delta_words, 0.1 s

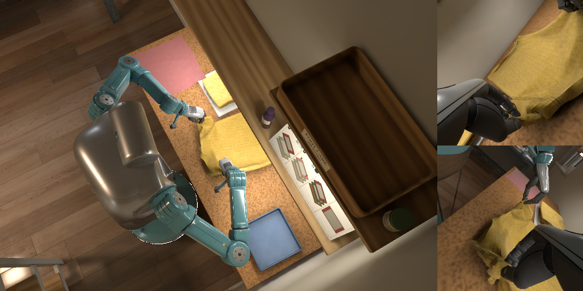R 22 1609 382, 3 99 -11, -31 11 94, 0, tips 13 43 123, 17 56 125, 4 55 124. L -111 1628 643, 0 100 0, -99 0 -15, 0, tips 17 -44 122, 24 -56 125, 4 -53 123. Base. Camera 1698, -1 95 30, 100 1 0

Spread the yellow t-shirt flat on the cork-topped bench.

R right 2 up 20 away 7 tipnear 2t505523489i503481492m501494497 L right 1 up 15 away 2 tipaway 0t502479490i496518492m500505498
